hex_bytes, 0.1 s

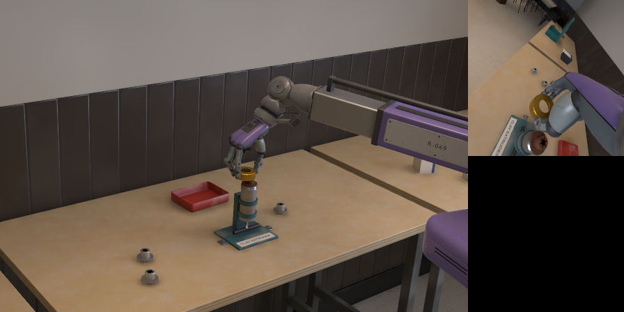R 71 760 1804, 1 100 0, -87 1 -50, 45, tips 14 17 122, 25 76 123, 6 77 123, -8 29 64, -17 31 56. Base. Camera 986, 2 37 93, 100 -5 0

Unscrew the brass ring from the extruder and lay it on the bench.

8A686D86B8038048CFAE0800800800800800800800800800800800800800800800800800800
